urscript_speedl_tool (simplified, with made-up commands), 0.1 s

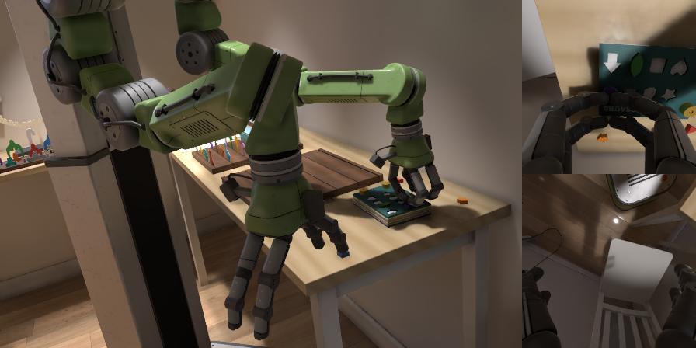R -10 334 503, 0 100 0, 59 0 81, 126, tips 19 -94 133, 18 94 134, -18 95 134, -18 -94 134. L 265 440 919, 9 100 3, -34 0 94, 1, tips 19 9 130, 18 -8 131, -18 -8 131, -18 8 131. Base. Camera 454, -5 34 94, 99 16 0

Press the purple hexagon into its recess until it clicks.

right: speedl(in_tool([0.003, -0.002, -0.001, 0.00, 0.00, 0.00]), a=5)
right: rq_move(0)
right: set_thumb([0.000, 0.000, 0.000])
right: set_index([0.000, 0.000, 0.000])
right: set_middle([0.000, 0.000, 0.000])
right: set_ring([0.000, 0.000, 0.000])
left: speedl(in_tool([0.012, 0.006, 0.052, 0.00, 0.00, 0.00]), a=5)
left: rq_move(255)
left: set_thumb([0.000, 0.000, 0.000])
left: set_index([0.000, 0.000, 0.000])
left: set_middle([0.000, 0.000, 0.000])
left: set_ring([0.000, 0.000, 0.000])
set_base([0.000, 0.000, 0.00])
